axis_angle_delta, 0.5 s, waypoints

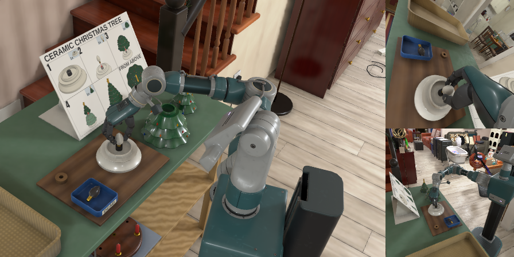R 448 -355 91, 0 -1 -100, 83 56 -1, 20, tips 16 30 124, 24 64 125, 6 64 125, -10 42 56, -22 41 51. Camera 84 654 1075, 10 -75 -65, -97 -23 11

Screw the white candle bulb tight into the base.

position: 0.1 0.0 0.0; rotation: 0.00 -0.01 -1.00 55.7; gripper: 0.5; thumb: 0.0 1.1 -0.3; index: -0.1 -0.4 -0.1; middle: 0.0 -0.5 -0.2; ring: 0.0 0.1 0.0; little: 0.0 0.0 0.0
